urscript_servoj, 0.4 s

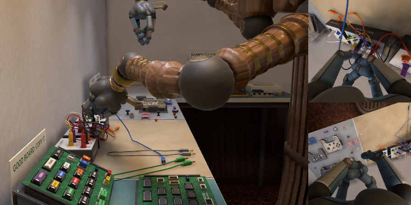R joints 87 109 -77 106 121 -97 -2, 521 -498 366, -7 14 -99, 90 44 0, 0, tips 0 20 149, 20 0 179, 0 -24 107, -20 0 179. L joints 41 73 -96 115 47 -47 34, 718 -71 119, 49 -60 -63, -41 49 -77, 0, tips 0 -20 150, 14 -2 176, 0 24 108, -13 -2 176. Torso joints 301. Base. Camera 581 1174 383, -6 -98 -18, -100 6 0
servoj([1.5173, 1.9076, -1.3399, 1.8529, 2.1115, -1.6904, -0.0362]) # right
rq_move(255) # right
set_thumb([0.000, 0.020, 0.149]) # right
set_index([0.020, 0.000, 0.179]) # right
set_middle([0.000, -0.024, 0.107]) # right
set_ring([-0.020, 0.000, 0.179]) # right
servoj([0.7110, 1.2812, -1.6670, 2.0113, 0.8207, -0.8176, 0.5997]) # left
rq_move(255) # left
set_thumb([0.000, -0.020, 0.150]) # left
set_index([0.014, -0.002, 0.176]) # left
set_middle([0.000, 0.024, 0.108]) # left
set_ring([-0.013, -0.002, 0.176]) # left
set_torso([0.301])
set_base([0.000, 0.000, 0.0000])

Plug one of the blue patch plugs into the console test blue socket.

set_thumb([0.000, 0.026, 0.141]) # right
set_middle([0.000, -0.026, 0.113]) # right
set_ring([-0.020, 0.001, 0.179]) # right
servoj([0.7025, 1.3252, -1.6806, 1.9613, 0.9805, -0.7656, 0.5034]) # left
set_thumb([0.000, -0.026, 0.143]) # left
set_index([0.003, -0.002, 0.169]) # left
set_middle([0.000, 0.026, 0.113]) # left
set_ring([-0.002, -0.002, 0.169]) # left
set_base([0.000, 0.000, -0.0001])
